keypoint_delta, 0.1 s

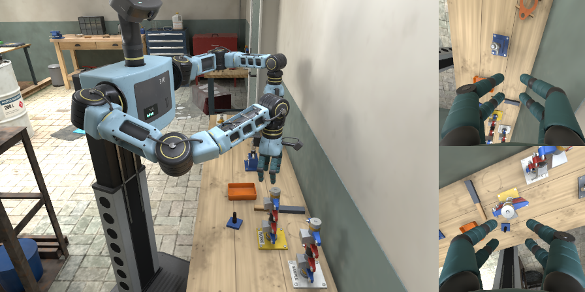R 150 519 799, 1 100 0, -36 0 -93, 45, tips 19 -31 131, 19 31 131, -19 31 131, -19 -31 131. L 227 494 1250, 0 100 0, 99 0 15, 24, tips 18 20 131, 19 -20 131, -19 -20 131, -19 21 131. Base. Camera 800, -1 46 89, 100 1 0

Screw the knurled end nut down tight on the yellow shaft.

R449484498491501507504501493t500500500i500500500r500501500 L500500499504499502495499500t500501500i500500500m500500501r500500500 B500500500
